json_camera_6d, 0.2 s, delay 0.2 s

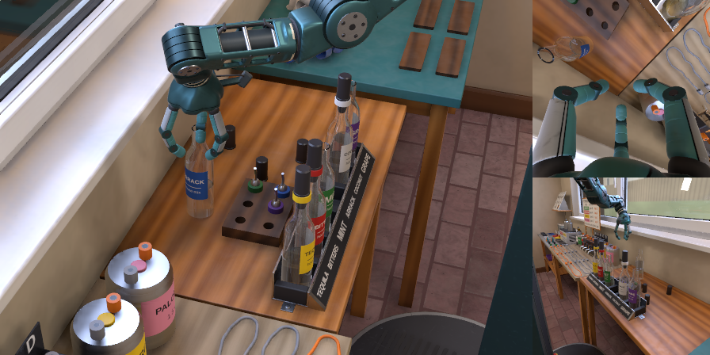R -124 -57 1558, -3 79 61, -13 60 -79, 43, tips 0 -30 153, 26 15 153, -26 15 153. Base. Camera 1174, 3 -80 -60
{"arm": {"position": [-0.124, -0.057, 1.558], "rotation": [0.991, 0.099, -0.088, -0.129, 0.599, -0.791], "gripper": 0.043, "thumb": [0.000, -0.030, 0.153], "index": [0.026, 0.015, 0.153], "middle": [-0.026, 0.015, 0.153]}, "base": [0.000, 0.000, 0.000]}

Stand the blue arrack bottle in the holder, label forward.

{"arm": {"position": [-0.130, -0.094, 1.642], "rotation": [0.999, 0.005, 0.041, 0.030, 0.604, -0.796], "gripper": 0.043, "thumb": [0.000, -0.030, 0.153], "index": [0.026, 0.015, 0.153], "middle": [-0.026, 0.015, 0.152]}, "base": [0.000, 0.000, 0.000]}
